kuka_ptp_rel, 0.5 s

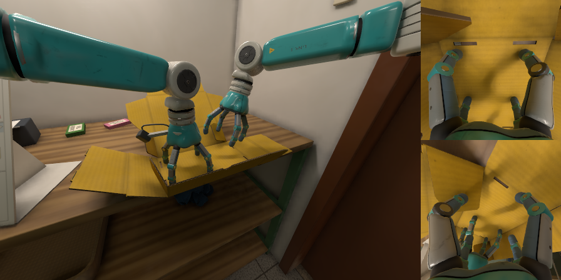R joints 72 46 -74 76 -79 70 42, 529 -173 915, -5 32 -95, -100 2 6, 103, tips 0 -57 123, 60 0 123, 0 60 123, -60 0 123. L joints 81 5 -82 56 83 -78 -59, 474 -46 863, 0 0 -100, 59 81 0, 119, tips 0 66 123, 67 0 123, 0 -66 123, -67 0 123. Torso joints 480. Base. Head -16 28. Camera 163 -25 1102, 85 -24 -47, -27 -96 0

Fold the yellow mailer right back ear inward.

R: PTP_REL {A1 3.01, A2 -1.26, A3 -2.04, A4 -8.33, A5 -0.44, A6 5.74, A7 0.90}
R: GRIP(106.3)
R: SET_thumb({thumb_x 0.0, thumb_y -1.6, thumb_z 0.7})
L: GRIP(115.8)
L: SET_ring({ring_x 1.4, ring_y 0.0, ring_z 0.2})
